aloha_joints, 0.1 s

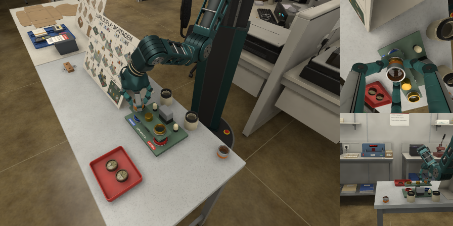R joints 19 27 90 -37 -98 -123, 496 -209 93, 0 0 -100, -5 100 0, 38, tips 0 -29 152, 23 13 152, -23 13 152. Torso joints 730. Base. Camera 939 77 588, -65 -23 -73, -35 94 1
[0.326, 0.472, 1.573, -0.643, -1.711, -2.152, 0.26, 0.000, -0.029, 0.152, 0.023, 0.013, 0.152, -0.023, 0.013, 0.152, 0.730, 0.000, 0.000, 0.000]

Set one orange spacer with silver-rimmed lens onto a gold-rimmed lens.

[0.326, 0.472, 1.576, -0.642, -1.713, -2.153, 0.27, 0.000, -0.029, 0.152, 0.023, 0.013, 0.152, -0.024, 0.014, 0.152, 0.730, 0.000, 0.000, 0.001]
